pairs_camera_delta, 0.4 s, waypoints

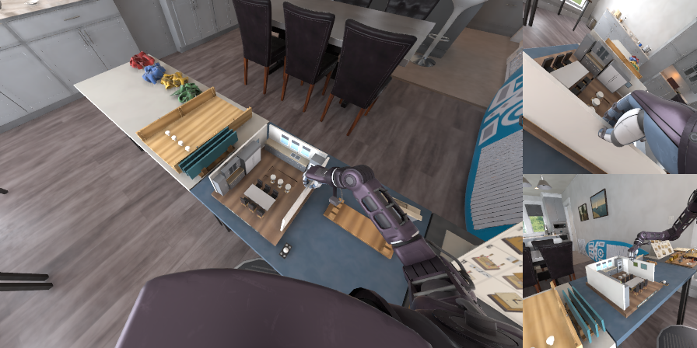R 181 40 661, -1 45 89, -76 -59 28, 4, tips 14 30 105, 20 46 105, 6 47 105, -8 35 49, -18 34 45. Base. Head 10 58. Camera 734, 0 -53 -85

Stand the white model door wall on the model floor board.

position x=+2 y=-1 z=+2 rotation rx=+0.7 ry=+0.4 rz=-0.6 grip=+3 thumb thumb_x=+0 thumb_y=-2 thumb_z=+0 index index_x=+0 index_y=+2 index_z=+0 middle middle_x=+0 middle_y=+2 middle_z=+0 ring ring_x=+0 ring_y=-1 ring_z=+0 little little_x=+1 little_y=+0 little_z=+1 | base forward=+0 left=+0 turn_left=+0.0 | head pan=-0.1 tilt=+0.0
